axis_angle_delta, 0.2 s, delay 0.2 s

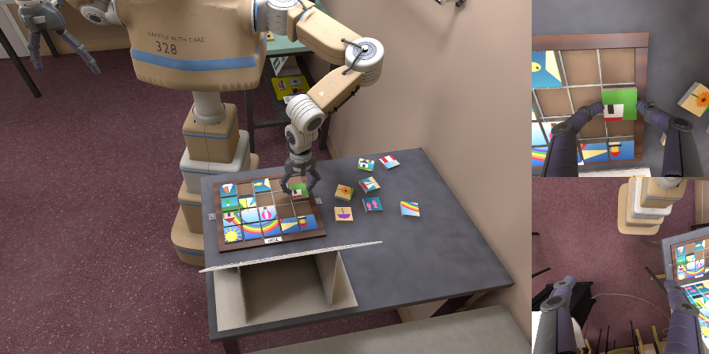R 352 -209 434, 0 0 -100, 0 100 0, 126, tips 0 -74 146, 0 74 147. L 336 375 43, -1 4 -100, -31 95 4, 45, tips 0 31 146, 0 -31 146. Base. Camera 1008 372 860, -65 -10 -75, -14 99 -1

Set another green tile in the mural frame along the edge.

right position: 0.0 0.0 0.0; rotation: 0.98 0.14 -0.13 0.1
left position: 0.1 -0.1 -0.2; rotation: -0.92 0.22 -0.31 0.6; gripper: 3.1; thumb: 0.0 -1.1 -0.3; index: 0.0 1.7 -0.4
base: 0.0 0.0 0.0
